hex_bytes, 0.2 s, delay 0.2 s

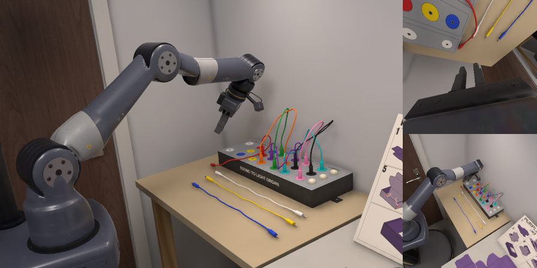R 15 404 1330, -49 85 16, -30 1 -95, 20. Base. Camera 554, -3 30 95, 99 11 0

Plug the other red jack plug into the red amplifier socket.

7947FD88D8057C280DD28800800800
